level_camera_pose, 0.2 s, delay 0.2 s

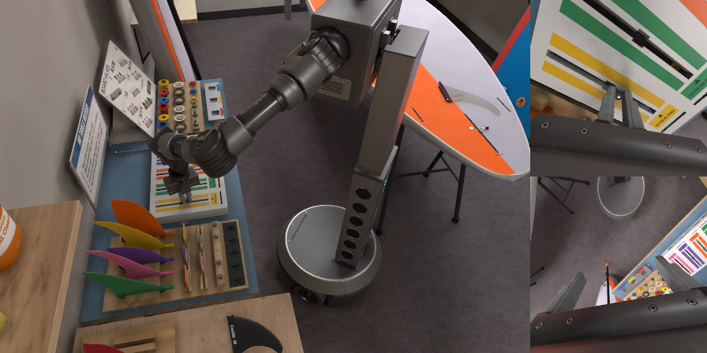R 100 598 1375, 0 100 0, -47 0 -88, 110. L -296 1059 888, 0 100 0, 87 0 49, 13. Base. Camera 1105, -1 73 68, 100 1 0
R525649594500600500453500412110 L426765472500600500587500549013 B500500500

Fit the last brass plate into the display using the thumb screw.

L437765474500600500587499549000
